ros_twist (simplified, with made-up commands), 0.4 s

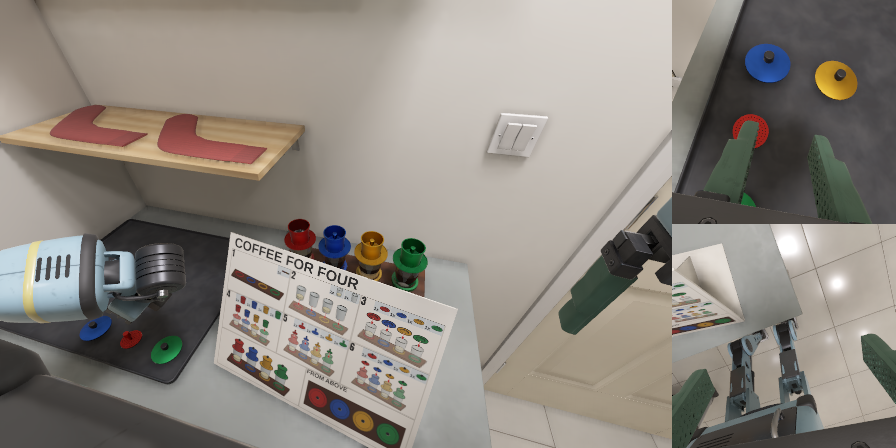R 300 -198 414, 0 0 -100, -14 -99 0, 110. L 346 523 121, -1 69 -72, 100 2 0, 38. Base. Head 15 40. Camera 135 22 620, 74 20 -64, 26 -97 0

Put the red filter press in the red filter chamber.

right_twist: {linear: {x: 0.000, y: 0.000, z: 0.000}, angular: {x: 0.00, y: 0.00, z: 0.00}}
right_gripper: {position: 0.110}
left_twist: {linear: {x: -0.060, y: 0.079, z: -0.102}, angular: {x: 0.26, y: 0.04, z: 0.53}}
left_gripper: {position: 0.038}
cmd_vel: {linear: {x: 0.000, y: 0.000}, angular: {z: 0.000}}
head: {pan: 0.00, tilt: 0.00}
